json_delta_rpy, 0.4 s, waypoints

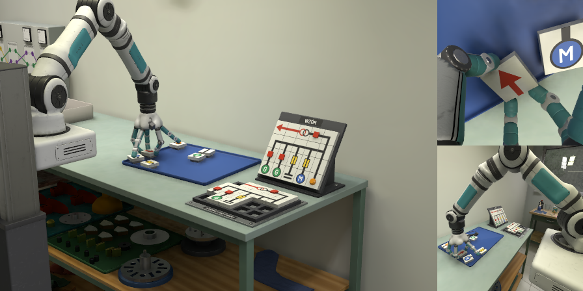R 603 197 893, 0 0 -100, -8 100 0, 49, tips 0 -33 147, 112 -37 129, 17 27 146, -18 27 146, -117 -38 125. Base. Camera -881 -1652 1574, 68 68 -27, 71 -71 -1

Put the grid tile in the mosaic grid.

{"arm": {"position": {"x": -3.0, "y": -34.4, "z": 61.2}, "rotation": {"roll": -0.1, "pitch": 0.0, "yaw": -8.5}, "grip": 0.22, "thumb": {"thumb_x": 0.0, "thumb_y": 8.3, "thumb_z": -3.0}, "index": {"index_x": -0.3, "index_y": 0.0, "index_z": 0.2}, "middle": {"middle_x": 0.6, "middle_y": -3.6, "middle_z": -0.9}, "ring": {"ring_x": 0.1, "ring_y": -5.1, "ring_z": -1.3}, "little": {"little_x": -0.4, "little_y": 0.0, "little_z": -0.2}}, "base": {"forward": -0.1, "left": 0.1, "turn_left": 0.0}}
